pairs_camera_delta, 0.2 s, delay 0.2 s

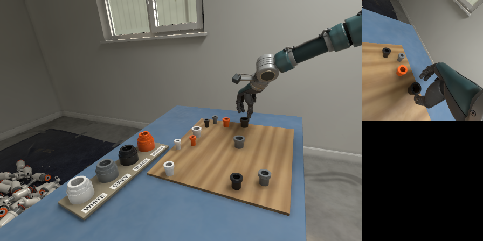R 267 -35 857, 8 91 40, -22 -38 90, 47, tips 15 16 124, 24 78 126, 6 78 125, -10 40 66, -22 39 60. Base. Camera 406, -9 -91 -40

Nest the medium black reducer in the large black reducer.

position x=+2 y=+23 z=+9 grip=-3 thumb thumb_x=+0 thumb_y=+3 thumb_z=+0 index index_x=+0 index_y=-3 index_z=+0 middle middle_x=+0 middle_y=-2 middle_z=+0 ring ring_x=+0 ring_y=+1 ring_z=-1 little little_x=+0 little_y=+0 little_z=+0 | base forward=+0 left=+0 turn_left=+0.0
